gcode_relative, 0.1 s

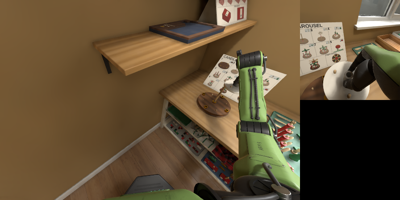R 545 -570 275, 38 -9 -92, -23 -97 0, 10, tips 15 29 125, 15 62 126, 6 45 62, -10 43 55. Base. Camera 129 -8 642, 68 -6 -73, -9 -100 0

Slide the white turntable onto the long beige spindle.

G91 G1 X19.1 Y-2.7 Z-2.6 A0.1 B-0.2 C3.6 S0.0
